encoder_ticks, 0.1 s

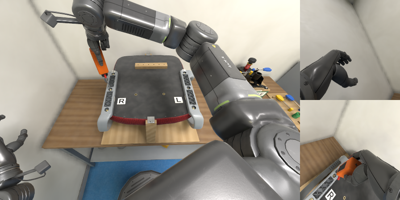R joints 97 25 -75 90 63 -92 67, 551 -70 443, -1 5 -100, 100 -9 -1, 36, tips 15 21 124, 23 71 125, 6 72 125, -10 43 56, -22 41 51. L joints -15 26 -1 131 -62 -22 96, 448 278 352, 95 -8 -29, -30 -23 -93, 60, tips 15 -9 124, 21 -84 125, 4 -84 125, -13 -85 121, -28 -87 109. Torso joints 364. Base. Head -29 50. Camera 61 -37 711, 56 -31 -77, -49 -87 0
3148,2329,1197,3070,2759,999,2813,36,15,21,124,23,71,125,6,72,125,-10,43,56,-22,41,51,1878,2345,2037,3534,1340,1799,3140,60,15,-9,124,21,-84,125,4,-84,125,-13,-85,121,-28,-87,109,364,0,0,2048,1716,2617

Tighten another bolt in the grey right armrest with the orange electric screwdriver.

3146,2331,1197,3073,2758,1000,2814,21,17,53,113,22,56,121,5,56,119,-10,43,55,-21,42,51,1878,2345,2037,3534,1340,1799,3141,60,16,-10,124,21,-84,125,4,-85,125,-13,-85,121,-28,-86,109,364,0,0,2048,1715,2617
